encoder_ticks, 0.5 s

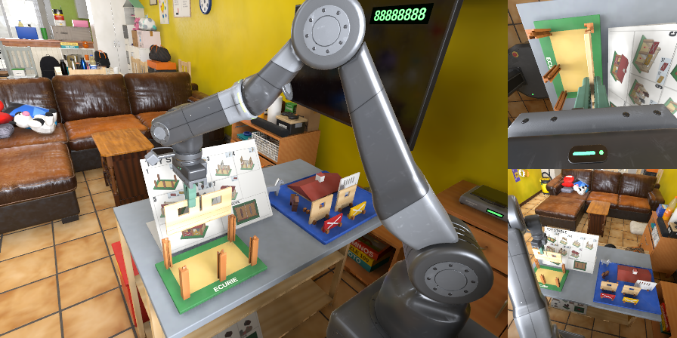R joints -35 43 72 0 64 124, 557 273 967, 0 0 -100, 100 2 0, 5. Torso joints 465. Base. Camera -46 508 1383, 73 -53 -44, -57 -82 6
1645,2540,2873,2046,2778,3463,5,465,0,0,2048

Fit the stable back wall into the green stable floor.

1647,2583,2896,2046,2712,3462,0,465,0,0,2048
